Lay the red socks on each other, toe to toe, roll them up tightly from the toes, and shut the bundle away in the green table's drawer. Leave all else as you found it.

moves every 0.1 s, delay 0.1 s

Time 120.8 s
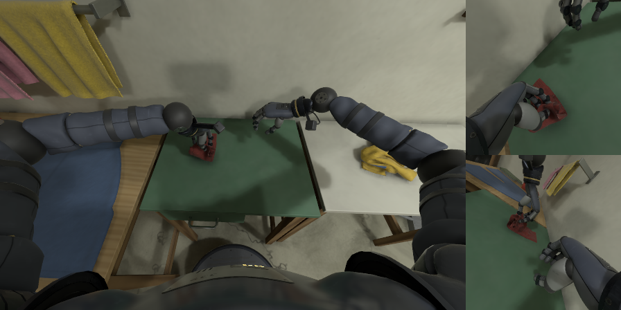C554 R529613362470595509409469527031t515524624i521570625m504570625r488570622l472572610e615575292 L474621347496597477482477404000t515455621i525440625m504438626r487444622l472444609e399559301 E497554

L500506521481495503500i497526488r500502500l500501500
L499509521481494503500t508466478
L499511520481494502500m501516493
L498512519482494502500
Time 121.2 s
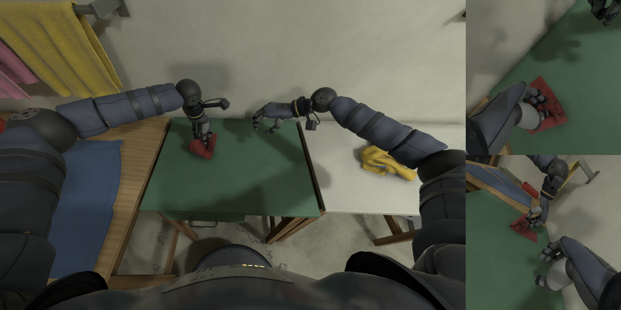C554 R529613362470595509409469527031t515524624i521570625m504570625r488570622l472572610e615575292 L473624356495584447491446416000t514455621i523440625m504439626r487446622l472445609e413560308 E497554

L498513518482495502500
L498512517484495501500t507465478
L499508513494496500500t506471484i497521491m501513495
L499504508505498500500t503490496i498510497m500507498r500497500l500496500
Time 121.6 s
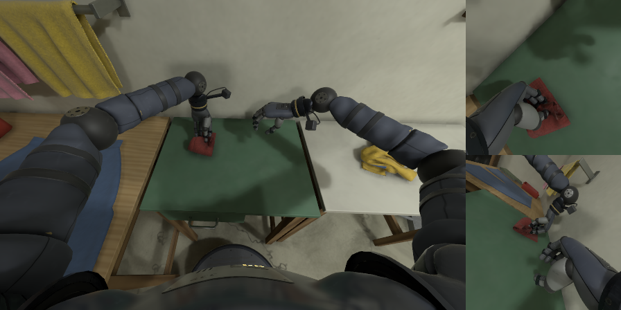C554 R529613362470595509409469527031t515524624i521570625m504570625r488570622l472572610e615575291 L473628361498571430497430429000t514456621i523441625m504440626r487446622l472445609e429564312 E497554

L498501506512499500500t502507502i498501500m500501499r500494500l500493500e483495497
L498500505514500500500t501510503i497500500l500494500e479493496
L499500505514500500500t501514502i498496500m500497499r500493500l500493500
L500501504513500500500t501509501i499498499m500499499r500498500l500498500
